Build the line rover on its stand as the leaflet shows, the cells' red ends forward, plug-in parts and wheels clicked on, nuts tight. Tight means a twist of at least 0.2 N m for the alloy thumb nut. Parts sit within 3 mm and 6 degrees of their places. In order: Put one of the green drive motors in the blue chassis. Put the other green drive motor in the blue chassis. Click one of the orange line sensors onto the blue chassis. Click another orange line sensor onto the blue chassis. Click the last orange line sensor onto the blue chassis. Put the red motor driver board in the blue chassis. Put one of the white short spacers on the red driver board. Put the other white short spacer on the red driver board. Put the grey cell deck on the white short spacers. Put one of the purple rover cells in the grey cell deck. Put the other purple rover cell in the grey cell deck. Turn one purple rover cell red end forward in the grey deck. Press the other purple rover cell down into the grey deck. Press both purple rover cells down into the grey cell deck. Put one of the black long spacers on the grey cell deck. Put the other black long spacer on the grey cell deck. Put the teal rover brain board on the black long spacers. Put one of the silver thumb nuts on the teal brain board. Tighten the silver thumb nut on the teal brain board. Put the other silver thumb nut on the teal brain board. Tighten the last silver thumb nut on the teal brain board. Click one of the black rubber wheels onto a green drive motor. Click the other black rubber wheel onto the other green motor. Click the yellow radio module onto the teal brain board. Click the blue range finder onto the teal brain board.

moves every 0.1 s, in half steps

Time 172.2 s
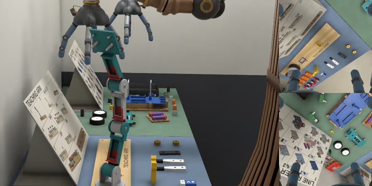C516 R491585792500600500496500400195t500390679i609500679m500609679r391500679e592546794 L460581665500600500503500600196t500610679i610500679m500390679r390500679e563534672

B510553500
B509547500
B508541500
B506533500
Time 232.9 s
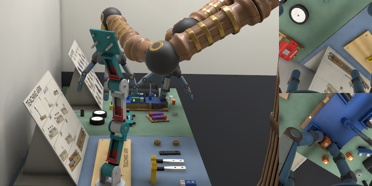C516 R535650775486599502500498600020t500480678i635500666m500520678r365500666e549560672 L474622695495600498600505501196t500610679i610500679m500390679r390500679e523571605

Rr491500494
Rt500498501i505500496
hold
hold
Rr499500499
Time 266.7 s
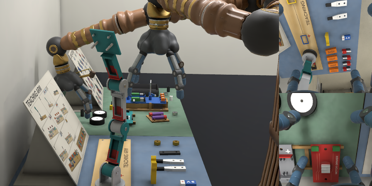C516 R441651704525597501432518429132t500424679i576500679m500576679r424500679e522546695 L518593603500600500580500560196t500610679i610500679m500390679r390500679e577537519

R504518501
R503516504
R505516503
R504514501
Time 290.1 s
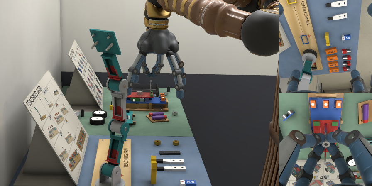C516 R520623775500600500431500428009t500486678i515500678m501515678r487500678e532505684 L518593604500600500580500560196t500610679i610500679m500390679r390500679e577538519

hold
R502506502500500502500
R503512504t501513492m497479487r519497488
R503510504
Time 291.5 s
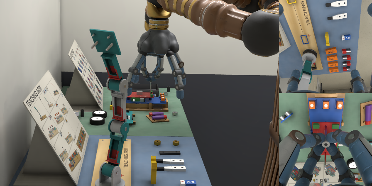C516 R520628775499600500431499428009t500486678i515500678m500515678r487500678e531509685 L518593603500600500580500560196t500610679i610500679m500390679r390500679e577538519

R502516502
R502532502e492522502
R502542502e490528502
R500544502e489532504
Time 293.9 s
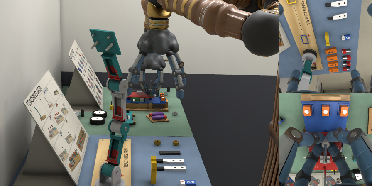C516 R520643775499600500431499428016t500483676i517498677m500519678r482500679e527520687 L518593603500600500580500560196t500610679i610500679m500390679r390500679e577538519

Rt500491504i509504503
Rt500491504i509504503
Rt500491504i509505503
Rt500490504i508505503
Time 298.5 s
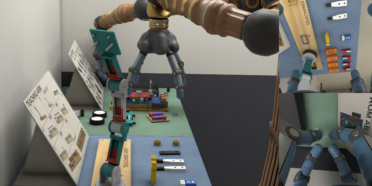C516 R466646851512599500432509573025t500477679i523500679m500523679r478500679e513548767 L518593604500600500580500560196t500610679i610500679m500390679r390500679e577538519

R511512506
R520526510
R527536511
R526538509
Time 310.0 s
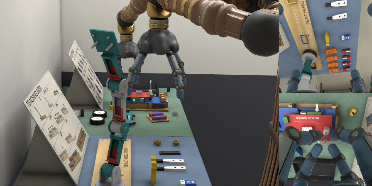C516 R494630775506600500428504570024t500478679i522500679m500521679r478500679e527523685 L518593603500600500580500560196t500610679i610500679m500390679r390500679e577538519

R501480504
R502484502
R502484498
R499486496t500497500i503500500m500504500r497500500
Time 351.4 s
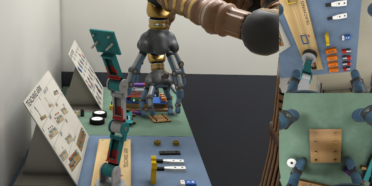C516 R530655729509593465415526545143t500421679i579500679m500584679r413500679e537529670 L518593603500600500580500560196t500610679i610500679m500390679r390500679e576537519

Rr507500500
Rm500496500r507500500
hold
hold
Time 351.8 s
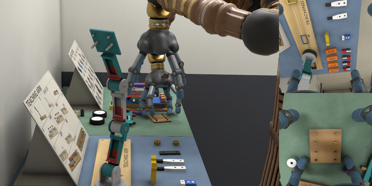C516 R530655729509593465415526545139t500421679i579500679m500580679r420500679e537529671 L518593603500600500580500560196t500610679i610500679m500390679r390500679e576537519

R500480502
R500464502
R500462502500496502500
R495466503501490506500e511472492
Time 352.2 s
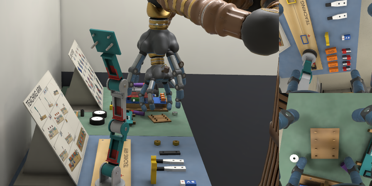C516 R530648729509593466413524543138t500421679i579500679m500580679r420500679e539525669 L518593603500600500580500560196t500610679i610500679m500390679r390500679e576537519

R480472504501476514500e511480492
R469478506502462522500i498500500m500498500r503500500e515492485
R458482506504452528500t500506500i492500500m500492500r508500500e518502480
R455486507504448530500t500510500i488500500m500489500r512500500e516506480
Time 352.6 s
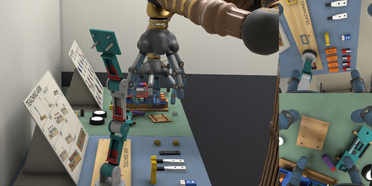C516 R522643731502595470401507514131t500424679i575500679m500575679r425500679e542522666 L518593603500600500580500560196t500610679i610500679m500390679r390500679e576537519

R455490509506446529500t500510500i489500500m500489500r511500500e516512480
R455492509508448529500t500503500i495500500m500495500r505500500e516516480
R455496509509450527500t500504500i497500500m500496500r504500500e515520483
R461500510509454525500i495500499m500496499r504500499
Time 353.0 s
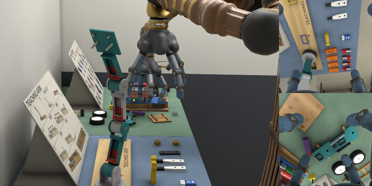C516 R511642732494597475404487474115t500432679i567500679m500567679r433500679e545525663 L518593603500600500580500560196t500610679i610500679m500390679r390500679e576537519

R469504510506468519500t500502500i498500500m500498500r502500500
R481508508504482511500t500502500i497500500m500497500r503500500
R491506506t500501500i501500500m500501500r499500500
hold
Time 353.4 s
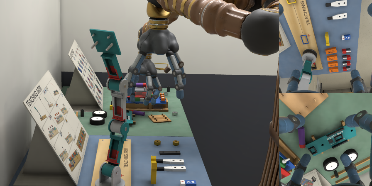C516 R507643734490597477409482462111t500434679i564500679m500565679r435500679e545530662 L518593603500600500580500560196t500610679i610500679m500390679r390500679e576537519

R503500504500500500500m500501500r499500500
Ri501500500
R500502502
R497514507
R495528513502500500500
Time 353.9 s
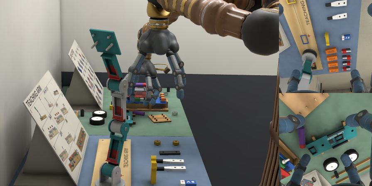C516 R506645734490597477409482462112t500434679i565500679m500566679r434500679e544531663 L518593603500600500580500560196t500610679i610500679m500390679r390500679e576537519

R489538516
R487542517500498502500e483530516
R491538516
R492530512
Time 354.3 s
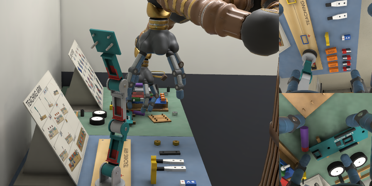C516 R503654738490597478410482461112t500434679i565500679m500566679r434500679e541538666 L518593603500600500580500560196t500610679i610500679m500390679r390500679e576537519

R496524509
R496518509
hold
hold
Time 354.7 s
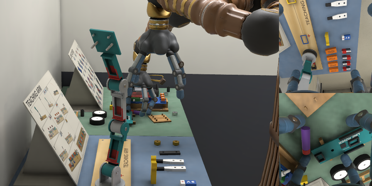C516 R502658739490597478410482461112t500434679i565500679m500566679r434500679e540541668 L518593603500600500580500560196t500610679i610500679m500390679r390500679e577537519

Rt500506500i495500500m500494500r505500500
R500500502500500500500t500511500i489500500m500489500r511500500
Rt500512500i488500500m500488500r512500500
R502500502t500511500i488500500m500488500r512500500
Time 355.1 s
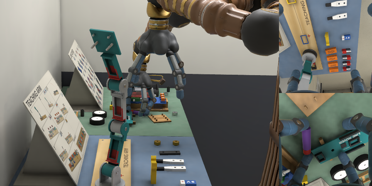C516 R502658739491597478410482461092t500444679i555500679m500555679r442502679e540542668 L518593603500600500580500560196t500610679i610500679m500390679r390500679e576537519

Rt500501499i499500499m500499499r502499499
Rt500503498i498500498m500497498r506497498
Rt500506498i495500498m500494498r510496497
Rt500508498i493500498m500492498
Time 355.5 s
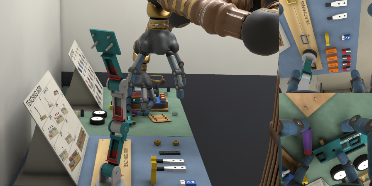C516 R502658739490597478410482461084t500445678i550500677m500549677r444503678e540542668 L518593603500600500580500560196t500610679i610500679m500390679r390500679e576537519

Rt500510498i492500499m500492499r512496498
Rm500495499r512494498
hold
Rr512492498
hold
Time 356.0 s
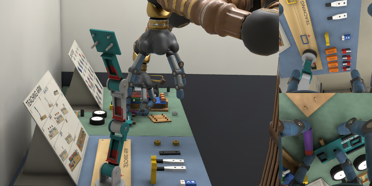C516 R502658739490597478410482461077t500447678i544500676m500543676r445504678e540542668 L518593603500600500580500560196t500610679i610500679m500390679r390500679e576537519

R506488499
R513470491
R518448486e518456478
R522428479r511491497e525442474 Le498500500
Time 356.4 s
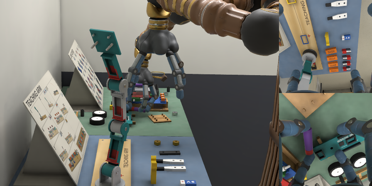C516 R504651737490597478410482461077t500446678i544500676m500543676r446504679e542536665 L518593603500600500580500560196t500610679i610500679m500390679r390500679e576537519

R521426482500502500500e528444476
R513440491500504498500e518454486
R504456501499516494500
R499466506498536490500
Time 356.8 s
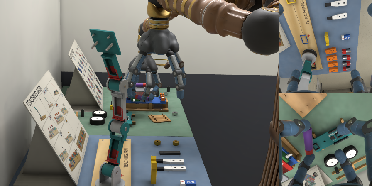C516 R507638734490597479407483466077t500446678i544500676m500543676r446504679e546525661 L518593603500600500580500560196t500610679i610500679m500390679r390500679e576537519

R500474508499552486500r511490497
R499480506499562486500e503466504
R499484506499564486500e501468506
R502486508499564486500e501476506
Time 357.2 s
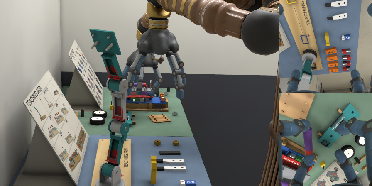C516 R506633736492598482401493511077t500446678i544500676m500543676r446504679e547518662 L518593603500600500580500560196t500610679i610500679m500390679r390500679e576537519

R500490510499564486500e500480502
R499490515500564488500e497480507
R500490520502564487500e494488509
R501490526502564487500e492490510
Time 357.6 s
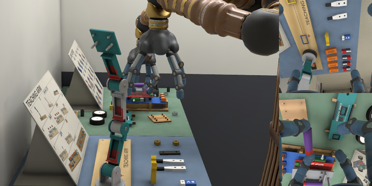C516 R506631739494599486418503557077t500446678i544500676m500543676r445504679e546514664 L518593603500600500580500560196t500610679i610500679m500390679r390500679e576537519

R498490533502564489500e487490515
R500492539500564492500e482494520
R501490545500566492500e480496520
R500490553502566491500e475498528
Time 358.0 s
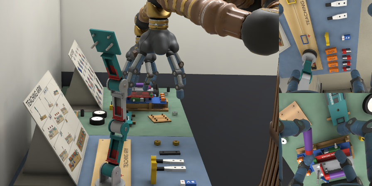C516 R506629747495599489457508590077t500446678i544500676m500543676r445504679e542512668 L518593603500600500580500560196t500610679i610500679m500390679r390500679e576537519

R500490559502564491500
R501490567502564491500
R501490573503566493500e464506542
R501492575503566495500e464504544
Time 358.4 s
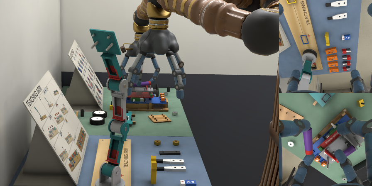C516 R506627761497600493507507600077t500446678i544500676m500543676r445504679e535512677 L518593603500600500580500560196t500610679i610500679m500390679r390500679e577537519

R501492573503562495500e466510544
R501496567503558495500e468514543
R501498555504550497500
R500500541504534497500
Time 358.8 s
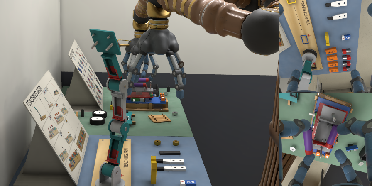C516 R506627776498600496549504587077t500446678i544500676m500543676r445504679e528514686 L518593603500600500580500560196t500610679i610500679m500390679r390500679e577537519

R503502526502522500500
R504504518500514500500
R503504514500510500500
R503506514502510500500
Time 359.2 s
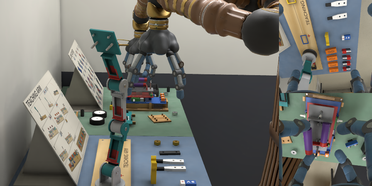C516 R506627780498600497560503580077t500446678i544500676m500543676r445504679e526515689 L518593603500600500580500560196t500610679i610500679m500390679r390500679e577537519

R502508512502508500500
R502512508500506500500
R501510506
hold
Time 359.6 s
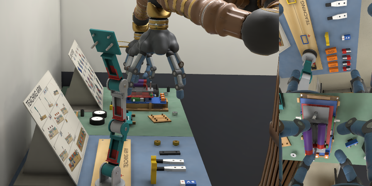C516 R506630782498600498565503576077t500446678i544500676m500543676r445504679e525518690 L518593603500600500580500560196t500610679i610500679m500390679r390500679e577537519

hold
hold
R502502498500504498500
R501504494499506496500
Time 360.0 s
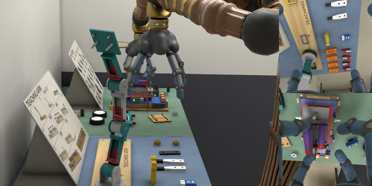C516 R506630781500600498566502575077t500446678i544500676m500543676r445504679e525518690 L518593603500600500580500560196t500610679i610500679m500390679r390500679e577537519

R501506496
R502506500500502500500e500500500
R502506502
R503506504
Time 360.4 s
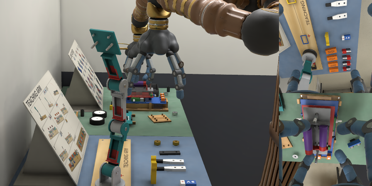C516 R506632780500600498567502574077t500446678i544500676m500543676r445504679e525518690 L518593603500600500580500560196t500610679i610500679m500390679r390500679e577537519

R503506504
R502506502
R502506502
R502506502
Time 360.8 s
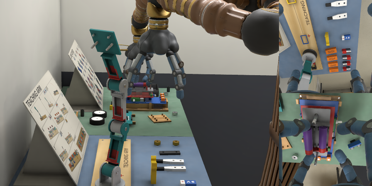C516 R506633781500600498567502574077t500446678i544500676m500543676r446504679e525519690 L518593603500600500580500560196t500610679i610500679m500390679r390500679e577537519

hold
hold
hold
R502502502
R502506502
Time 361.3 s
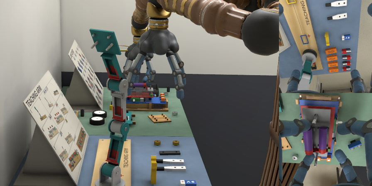C516 R506634780500600498567502574077t500446678i544500676m500543676r445504679e525520690 L518593603500600500580500560196t500610679i610500679m500390679r390500679e577537519

R502508502
R503506504
R501506504
Rt500506499r509496498
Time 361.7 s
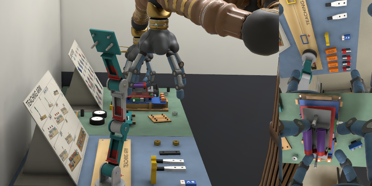C516 R506635780501600497567502574077t500446679i544500676m500543676r444503678e525521690 L518593603500600500580500560196t500610679i610500679m500390679r390500679e577537519

Rt500502500r504498500
Rt500499500i501500500m500501500r500501500
Rt500499500i502500500m500502500r499500500
Rt500499499i503500500m500503500r499500500
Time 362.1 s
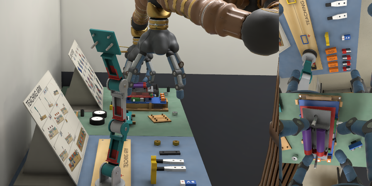C516 R506635780501600497567502574081t500444679i545500676m500544676r443503678e524521691 L518593603500600500580500560196t500610679i610500679m500390679r390500679e577537519

Rt500498499i503500500m500503500r498500500
Rt500495500i508500501m500508501r495499501
Rt500492500i513500502m500513502r492498501
R502500502t500495500i512500502m500513502r493497500
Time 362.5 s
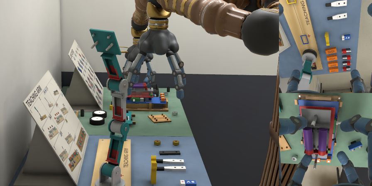C516 R506635781500600498567502574097t500437679i555500678m500554677r437502679e524521690 L518593603500600500580500560196t500610679i610500679m500390679r390500679e577537519

Rt500499500i509500501r497498500
Ri505500501m500505501r501499500
Rr503500500
hold
hold
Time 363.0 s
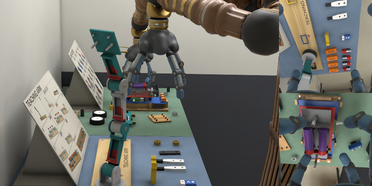C516 R506635781500600498567502574103t500438679i561500679m500561679r437501679e525521690 L518593603500600500580500560196t500610679i610500679m500390679r390500679e577537519

R502488502
R502474502
R502470502
R504472501e504480499
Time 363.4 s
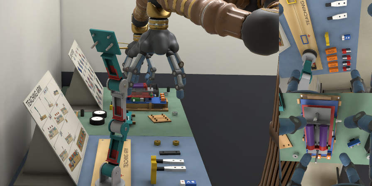C516 R506630780500600498567502574103t500438679i561500679m500561679r437501679e526519689 L518593603500600500580500560196t500610679i610500679m500390679r390500679e577537519

R505480495500494500500
R506488489500488500500t500502500i497500500m500497500r503499500
R504494489500484500500t500505500i495500500m500495500r505499500
R502496491500480500500
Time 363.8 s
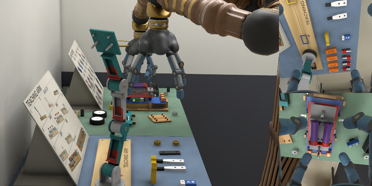C516 R506628778500600498559502581097t500441679i558500679m500558679r440500679e527516687 L518593603500600500580500560196t500610679i610500679m500390679r390500679e577537519

R503498495500476500500t500505500i495500500m500495500r505500500
R504500497500476500500t500505500i495500500m500495500r505500500
R504500497500478500500i495500500m500495500r505500500e503498495
R504498499500478500500t500504500i495500500m500495500r505500500
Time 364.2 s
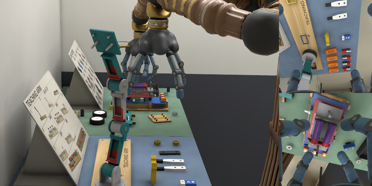C516 R506628777500600498544501590086t500446679i553500679m500552679r446500679e528516686 L518593603500600500580500560196t500610679i610500679m500390679r390500679e577537519

R504498499500478500500t500504500i495500500m500495500r505500500
R504500499500478502500t500504500i495500500m500495500r505500500
R502500500500478502500t500504500i495500500m500495500r505500500
R502498500500478500500t500504500i495500500m500495500r505500500
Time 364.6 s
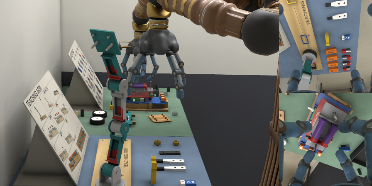C516 R507628776500600499527501596075t500452679i547500679m500547679r452500679e529516685 L518593603500600500580500560196t500610679i610500679m500390679r390500679e577537519

R504498497500478500500t500504500i495500500m500495500r505500500e503498495
R504500497500478500500t500504500i495500500m500495500r505500500
R502500500502478500500t500504500i495500500m500495500r505500500
R502500500502478500500t500504500i495500500m500495500r505500500
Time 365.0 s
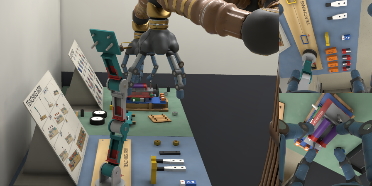C516 R507628776500600500510500599064t500457679i541500679m500541679r458500679e529516684 L518593603500600500580500560196t500610679i610500679m500390679r390500679e577537519

R504500499500480502500t500504500i495500500m500495500r505500500
R504502499500482502500t500504500i495500500m500495500r505500500
R502502502500488500500t500504500i495500500m500495500r505500500
Rt500504500i495500500m500495500r505500500e498496502
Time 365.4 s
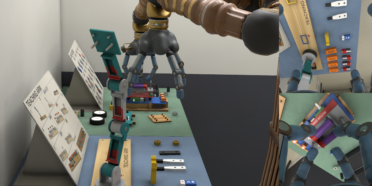C516 R507628775500600500499500600053t500462679i535500679m500535679r463500679e530517683 L518593603500600500580500560196t500610679i610500679m500390679r390500679e577537519

Rt500504500i495500500m500495500r505500500
Rt500504500i495500500m500495500r505500500
Rt500504500i495500500m500495500r505500500
R502502502t500504500i495500500m500495500r505500500
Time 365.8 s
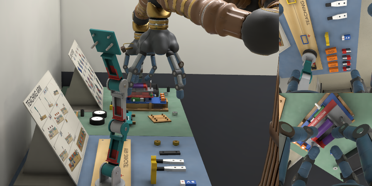C516 R507628775500600500499500600043t500467679i530500679m500529679r469500679e530516683 L518593603500600500580500560196t500610679i610500679m500390679r390500679e577537519

R502508502t500504500i495500500m500495500r505500500
R502512502t500504500i495500500m500495500r505500500
Rt500504500i495500500m500495500r505500500
R502504502t500504500i494500500m500494500r505500500
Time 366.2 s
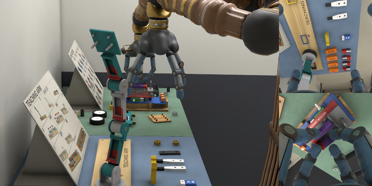C516 R507630775500600500499500600032t500472679i524500679m500524679r475500679e529517683 L518593603500600500580500560196t500610679i610500679m500390679r390500679e577537519

R502510502t500504501i494500500m500494500r506500500
R502516502t500504501i494500500m500494500r506500500
R503516504t500505500i494500500m500494500r506500500
R502518502t500506500i494500500m500495500r506500500
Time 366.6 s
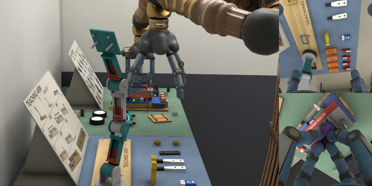C516 R507633775500600500499500600016t500477679i517500680m500513677r481500679e529519683 L518593603500600500580500560196t500610679i610500679m500390679r390500679e577537519

R502520502t500501499i494500499m500497501r506500499
R502520502i493500499m500499502r507499499
R501524504i493499499m500499502r507499499
R501524504i493499499m500500503r506499499
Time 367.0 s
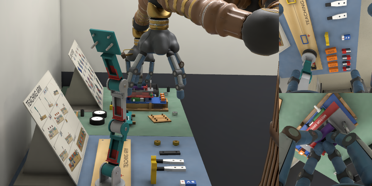C516 R507635775500600500499500600007t500477678i514501681m500504675r485501681e528521684 L518593603500600500580500560196t500610679i610500679m500390679r390500679e576537519

Ri492499498m500501503r508499498
Rt500499501r509499498
Rt500504498i487500492m500499498r512499493
Rm500499498
